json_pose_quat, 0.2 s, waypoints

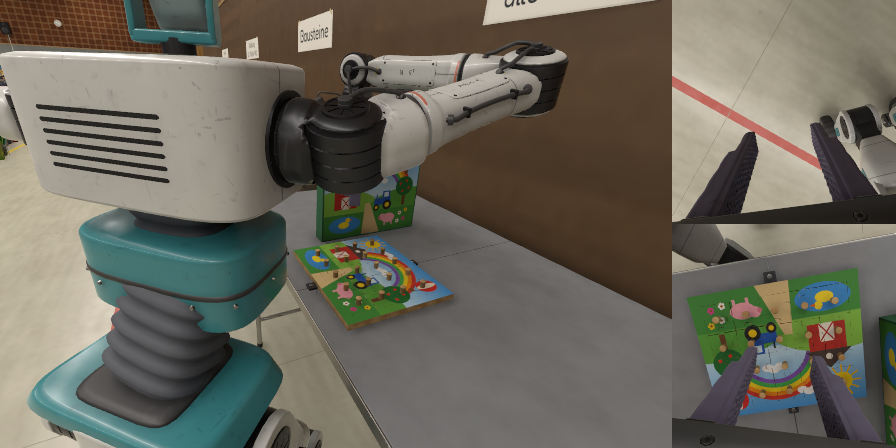R 364 -169 218, 0 0 -100, 90 43 0, 58. L 313 354 128, 0 0 -100, -12 -99 0, 58. Base. Camera -330 -347 458, 88 27 -40, 31 -95 4
{"right": {"position": [0.364, -0.169, 0.218], "rotation": [0.002, 0.533, 0.846, 0.001], "gripper": 0.058}, "left": {"position": [0.313, 0.354, 0.128], "rotation": [0.000, -0.998, 0.060, -0.001], "gripper": 0.058}, "base": [0.000, 0.000, 0.000]}

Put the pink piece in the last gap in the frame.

{"done": true}
